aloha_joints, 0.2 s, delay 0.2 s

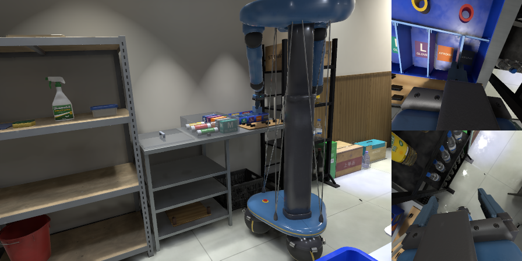R joints 30 1 128 0 -103 0, 434 -419 1054, 37 -21 -91, -50 -87 0, 94. L joints -23 29 66 -7 -87 42, 604 25 922, 16 6 -98, 33 -94 0, 3. Torso joints 788. Base. Camera -1512 728 1234, 97 -5 -22, -7 -99 -7
[-0.395, 0.506, 1.147, -0.117, -1.522, 0.733, 0.03, 0.523, 0.010, 2.227, 0.001, -1.800, -0.002, 1.00, 0.788, 0.000, 0.000, 0.000]

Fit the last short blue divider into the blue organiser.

[-0.396, 0.507, 1.118, -0.117, -1.495, 0.736, 0.00, 0.524, 0.011, 2.226, 0.001, -1.800, -0.002, 1.00, 0.788, 0.000, 0.000, 0.000]
